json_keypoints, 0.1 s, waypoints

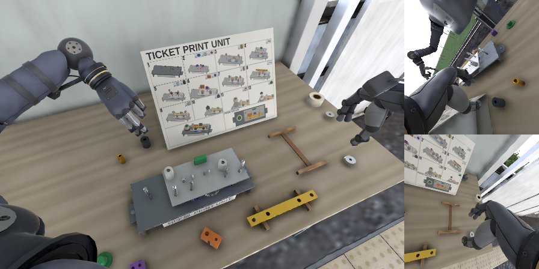R 509 -199 1052, 0 0 -100, 98 18 0, 54, tips 15 12 124, 24 81 125, 6 81 125, -10 40 66, -21 39 59. L 431 312 970, 19 -32 -93, 59 79 -16, 47, tips 15 -16 125, 23 -78 126, 7 -78 125, -10 -40 66, -22 -39 60. Base. Head 18 50. Camera 135 24 1379, 61 20 -77, 31 -95 0
{"right": {"points": [509.5, -199.6, 1172.4, 472.9, -206.0, 1052.5, 545.8, -192.9, 1052.3], "thumb": [14.7, 12.1, 124.2], "index": [23.7, 81.2, 125.4], "middle": [6.1, 81.2, 124.9], "ring": [-10.1, 40.1, 66.0], "little": [-21.1, 39.5, 59.4]}, "left": {"points": [408.2, 350.6, 1081.3, 451.3, 338.4, 965.0, 411.7, 284.9, 975.4], "thumb": [14.9, -15.5, 124.7], "index": [23.4, -78.1, 125.7], "middle": [6.6, -77.7, 125.2], "ring": [-9.9, -40.1, 66.2], "little": [-21.5, -38.8, 59.8]}, "base": [0.0, 0.0, 0.000], "head": [0.313, 0.873]}

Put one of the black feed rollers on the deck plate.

{"right": {"points": [509.1, -198.2, 1173.3, 473.0, -205.9, 1053.3, 545.5, -191.9, 1053.3], "thumb": [14.7, 12.2, 124.2], "index": [23.7, 81.4, 125.4], "middle": [6.1, 81.4, 124.9], "ring": [-10.2, 40.3, 65.2], "little": [-20.8, 39.5, 59.6]}, "left": {"points": [435.7, 389.7, 1070.4, 489.1, 378.2, 958.4, 456.8, 320.1, 969.2], "thumb": [15.0, -15.5, 124.7], "index": [23.3, -78.2, 125.6], "middle": [6.6, -77.8, 125.2], "ring": [-10.0, -40.1, 65.9], "little": [-21.4, -38.7, 59.7]}, "head": [0.303, 0.874]}
